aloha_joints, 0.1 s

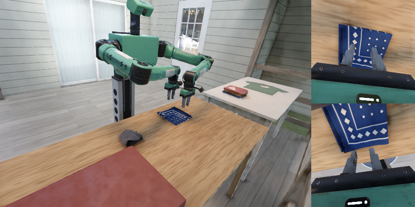R joints 83 2 -99 109 -101 84 -69, 381 113 932, 1 -1 -100, -5 -100 0, 30. L joints 78 37 -92 111 -102 85 76, 513 127 923, -1 0 -100, 2 -100 0, 38. Torso joints 681. Base. Camera 1084 -690 1391, -66 61 -44, 65 75 7
[1.361, 0.643, -1.607, 1.935, -1.783, 1.486, 1.325, 0.35, 1.442, 0.035, -1.730, 1.896, -1.763, 1.468, -1.212, 0.27, 0.681, 0.000, 0.000, 0.000]

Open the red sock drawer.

[1.362, 0.583, -1.633, 1.904, -1.795, 1.479, 1.351, 0.41, 1.452, 0.172, -1.718, 2.011, -1.801, 1.489, -1.067, 0.27, 0.682, 0.000, 0.000, 0.000]
